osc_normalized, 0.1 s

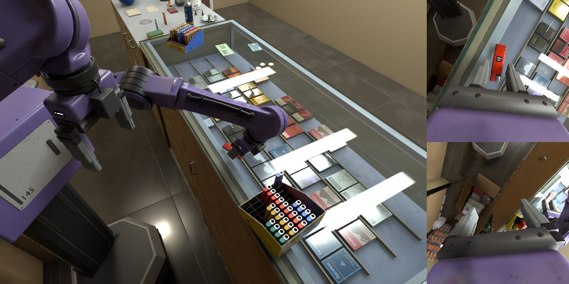R 424 14 301, 0 0 -100, 0 100 0, 94. L 588 295 18, -43 20 -88, 42 91 0, 38. Camera 713 -196 610, -26 63 -74, 94 33 -5

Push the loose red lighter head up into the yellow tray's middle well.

[0.000, 0.000, 0.000, 0.000, 0.000, 0.000, -1.00, 0.000, 0.000, 0.000, 0.000, 0.000, 0.000, 0.19]
